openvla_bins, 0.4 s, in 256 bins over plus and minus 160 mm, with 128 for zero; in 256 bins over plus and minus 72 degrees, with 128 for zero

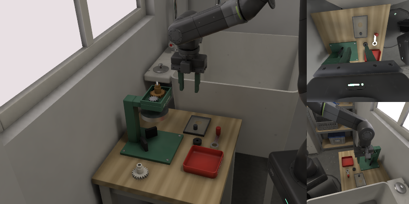R 124 -50 1141, 7 84 53, 93 14 -34, 42. Camera 761, -7 -85 -53

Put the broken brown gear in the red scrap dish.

87 84 87 128 128 128 98
